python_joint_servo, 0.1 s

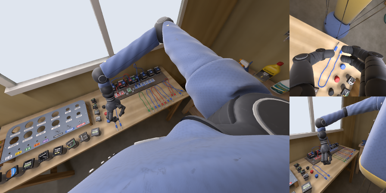R joints 87 17 -111 116 -67 10 68, 456 45 141, -38 2 -92, -45 87 21, 16, tips 0 -20 158, 15 19 160, -15 19 160. Torso joints 909. Base. Head -24 57. Camera 122 -32 861, 50 -22 -84, -40 -92 0
arm.servo_j([1.511, 0.295, -1.933, 2.021, -1.178, 0.167, 1.193])
arm.gripper.move(0.016)
arm.move_thumb(0.000, -0.020, 0.158)
arm.move_index(0.015, 0.019, 0.160)
arm.move_middle(-0.015, 0.019, 0.160)
torso.move(0.909)
base.move(0.000, 0.000, 0.000)
head.move(-0.411, 0.988)

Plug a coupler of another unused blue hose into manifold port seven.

arm.servo_j([1.436, 0.273, -1.971, 1.953, -1.139, 0.126, 1.160])
arm.move_index(0.015, 0.018, 0.160)
torso.move(0.908)
head.move(-0.409, 0.987)
